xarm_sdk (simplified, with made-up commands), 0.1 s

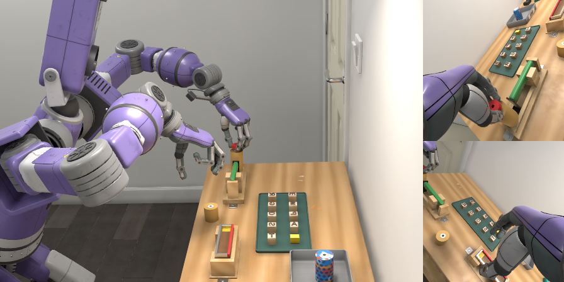R 439 -69 203, 0 0 -100, 95 32 0, 60, tips 15 9 125, 24 84 125, 6 84 125, -10 40 66. L 504 289 111, 0 1 -100, -81 58 1, 18, tips 16 -31 125, 24 -62 125, 6 -65 125, -11 -42 56. Base. Camera 614 -1277 796, -11 91 -39, 99 8 -8
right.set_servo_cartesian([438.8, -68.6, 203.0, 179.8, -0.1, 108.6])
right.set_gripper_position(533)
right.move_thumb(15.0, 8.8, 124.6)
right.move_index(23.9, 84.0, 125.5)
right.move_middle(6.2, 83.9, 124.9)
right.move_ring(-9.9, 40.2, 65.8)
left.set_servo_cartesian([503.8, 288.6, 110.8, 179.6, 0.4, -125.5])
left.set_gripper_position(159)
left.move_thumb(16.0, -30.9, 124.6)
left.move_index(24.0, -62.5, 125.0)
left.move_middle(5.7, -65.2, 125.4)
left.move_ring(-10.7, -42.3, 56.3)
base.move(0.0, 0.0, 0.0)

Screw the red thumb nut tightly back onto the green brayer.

right.set_servo_cartesian([439.1, -68.5, 202.9, 179.8, 0.0, 108.6])
right.set_gripper_position(530)
right.move_thumb(15.0, 9.5, 124.6)
right.move_index(23.9, 84.2, 125.5)
right.move_middle(6.3, 84.0, 124.9)
right.move_ring(-9.9, 40.2, 65.9)
left.set_servo_cartesian([505.2, 288.7, 109.9, 179.8, -0.2, -147.3])
left.set_gripper_position(26)
left.move_thumb(15.5, -48.5, 119.3)
left.move_index(22.7, -55.6, 122.8)
left.move_middle(5.7, -56.1, 122.2)
base.move(-0.2, -0.1, 0.0)
